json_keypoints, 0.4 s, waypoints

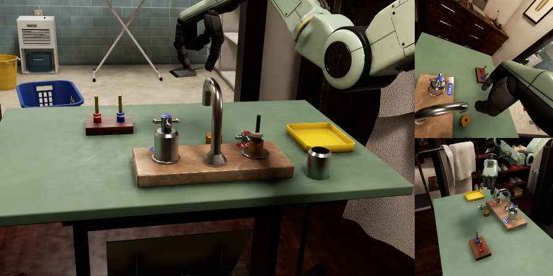R 802 -20 1021, 0 0 -100, 82 57 0, 20, tips 20 29 149, 20 83 150, 8 53 89, -13 48 80. Base. Camera -83 558 1278, 76 -53 -39, -55 -83 4
{"arm": {"points": [801.7, -19.5, 1140.9, 785.3, -31.4, 1021.0, 818.2, -8.4, 1020.9], "thumb": [19.6, 28.7, 148.7], "index": [20.2, 82.9, 150.3], "middle": [7.5, 52.9, 89.3], "ring": [-13.4, 48.2, 79.5]}, "base": [0.0, 0.0, 0.000]}

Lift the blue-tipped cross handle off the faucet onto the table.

{"arm": {"points": [753.3, 75.6, 1109.1, 735.4, 66.4, 989.2, 771.4, 84.0, 989.1], "thumb": [19.7, 28.7, 148.7], "index": [19.7, 82.7, 150.3], "middle": [7.4, 52.9, 89.3], "ring": [-13.4, 48.2, 79.3]}, "base": [0.1, 0.0, 0.000]}
